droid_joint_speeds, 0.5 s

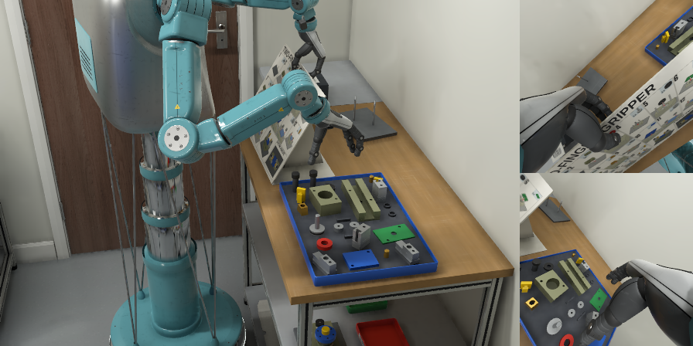R joints -22 29 46 123 53 -83 -15, 287 -482 1093, 0 0 -100, 100 0 0, 96, tips 15 -12 123, 21 106 124, 4 106 125. L joints 67 3 -73 70 57 -92 50, 448 -18 1093, -50 11 -86, -84 18 51, 30, tips 15 -24 124, 24 -69 125, 7 -70 125. Torso joints 515. Base. Camera -458 -1665 1888, 36 77 -52, 90 -43 -1

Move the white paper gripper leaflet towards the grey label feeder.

[0.00, 0.00, 0.00, 0.00, 0.00, 0.00, 0.00, 0.00, 0.000, 0.000, 0.000, 0.000, 0.000, 0.000, 0.000, 0.000, 0.000, 0.00, 0.00, 0.00, 0.00, 0.00, 0.00, 0.00, 0.83, 0.000, -0.014, 0.000, 0.000, 0.017, 0.000, 0.000, 0.018, 0.000, 0.000, 0.000, 0.000, 0.000]
